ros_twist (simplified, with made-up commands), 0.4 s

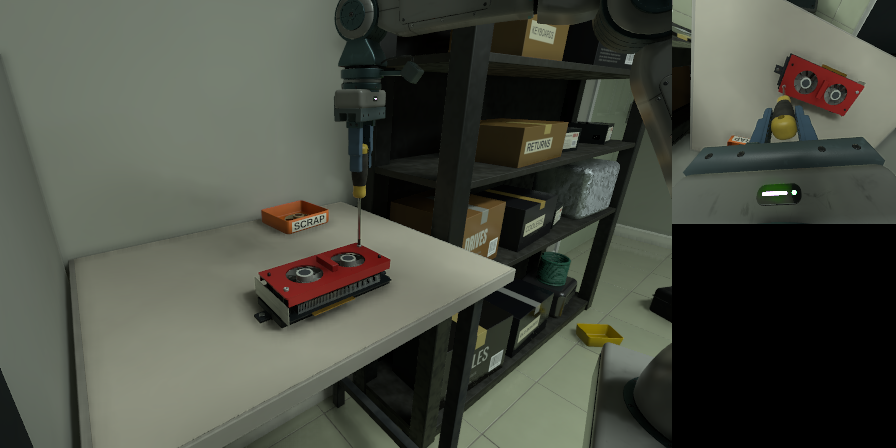R 577 46 216, -2 0 -100, -19 98 0, 31. Base. Camera 228 559 332, 58 -74 -35, -78 -62 0

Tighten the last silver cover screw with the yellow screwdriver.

twist: {linear: {x: -0.001, y: -0.001, z: 0.000}, angular: {x: -0.02, y: 0.00, z: -1.98}}
gripper: {position: 0.000}
cmd_vel: {linear: {x: 0.000, y: 0.000}, angular: {z: 0.000}}
